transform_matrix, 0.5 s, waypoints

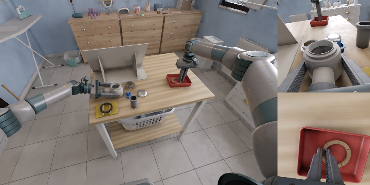R 752 -458 23, 0 0 -100, 10 99 0, 10. L 716 29 29, 6 -94 -34, -100 -7 0, 83. Camera 136 -15 596, 68 -13 -72, -18 -98 0
right matrix: -0.995 0.102 0.002 0.752 0.102 0.995 -0.002 -0.458 -0.002 -0.002 -1.000 0.023; gripper: 0.010
left matrix: 0.024 -0.998 0.063 0.716 -0.335 -0.067 -0.940 0.029 0.942 0.001 -0.335 0.029; gripper: 0.083

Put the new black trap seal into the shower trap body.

right matrix: -0.995 0.103 0.003 0.752 0.103 0.995 -0.003 -0.459 -0.003 -0.003 -1.000 0.020; gripper: 0.022
left matrix: 0.025 -0.998 0.063 0.717 -0.342 -0.068 -0.937 0.029 0.939 0.002 -0.343 0.028; gripper: 0.073
